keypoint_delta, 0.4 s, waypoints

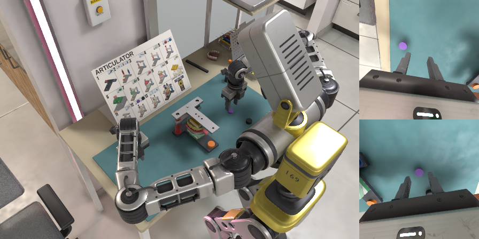R 228 1077 978, 1 100 0, 75 0 66, 44. L -171 1052 667, 0 100 0, 74 0 67, 44. Base. Camera 1138, 0 77 64, 100 1 0

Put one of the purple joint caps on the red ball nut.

R500500500 L460526464500500499500500499 B500500500
